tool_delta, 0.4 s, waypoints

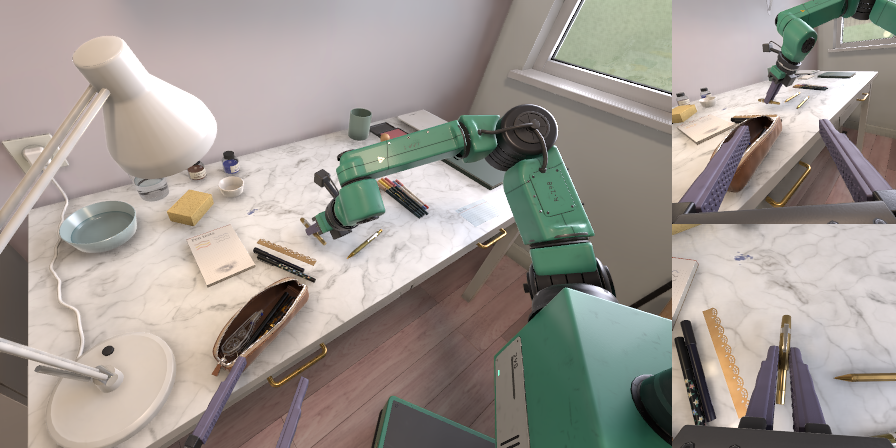R -13 503 512, -37 79 49, 80 0 60, 12. L -56 433 151, 27 7 96, 96 0 -27, 80. Camera 539, 5 68 73, 100 -8 0

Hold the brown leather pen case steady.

R495521514488500514488 L500500500500500500500
